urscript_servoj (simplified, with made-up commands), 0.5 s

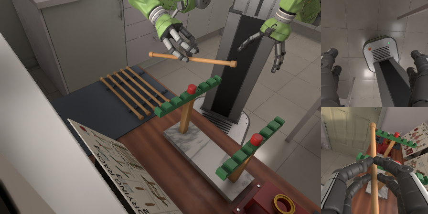R joints 17 -19 83 42 109 -122 38, 536 -99 283, 24 88 -41, 95 -13 27, 0, tips 18 -8 146, 18 5 147, -18 11 147, -18 -14 146. L joints -19 -66 86 102 117 158 -154, 301 95 213, 6 -12 -99, -30 -95 10, 126, tips 18 74 147, 18 -74 147, -18 -74 147, -18 74 147. Torso joints 737. Base. Camera 1111 96 652, -62 -31 -72, -50 87 5
right: servoj([0.2988, -0.3380, 1.4412, 0.7401, 1.8979, -2.1225, 0.6588])
right: rq_move(255)
right: set_thumb([0.018, -0.008, 0.146])
right: set_index([0.018, 0.005, 0.147])
right: set_middle([-0.018, 0.011, 0.147])
right: set_ring([-0.018, -0.014, 0.146])
left: servoj([-0.3363, -1.1493, 1.5028, 1.7862, 2.0444, 2.7616, -2.6918])
left: rq_move(0)
left: set_thumb([0.018, 0.074, 0.147])
left: set_index([0.018, -0.074, 0.147])
left: set_middle([-0.018, -0.074, 0.147])
left: set_ring([-0.018, 0.074, 0.147])
set_torso([0.737])
set_base([0.000, 0.000, 0.0000])

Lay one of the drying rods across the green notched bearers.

right: servoj([-0.0405, -0.2425, 1.4202, 0.8257, 1.4133, -1.7373, 0.7534])
right: set_thumb([0.018, -0.006, 0.145])
right: set_index([0.018, 0.001, 0.145])
right: set_middle([-0.018, 0.006, 0.145])
right: set_ring([-0.018, -0.008, 0.145])
left: servoj([-0.3356, -1.1502, 1.5021, 1.7881, 2.0453, 2.7617, -2.6922])
set_base([0.000, 0.000, 0.0001])
